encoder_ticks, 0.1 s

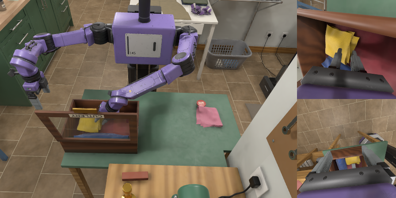R joints 84 72 117 90 -35 -144 -16, 493 -447 224, 0 0 -100, -100 -1 0, 92. L joints 98 -6 64 72 -48 -43 76, 475 -214 44, 1 -54 -84, -1 84 -54, 30. Torso joints 758. Base. Camera 1131 8 931, -68 2 -73, -1 100 4
2999,2865,3380,3076,1650,406,1870,92,3158,1979,2781,2865,1504,1558,2909,30,758,0,0,2048

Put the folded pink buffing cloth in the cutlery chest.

2999,2864,3380,3077,1651,406,1870,92,3167,1993,2779,2883,1505,1558,2910,30,758,0,0,2048
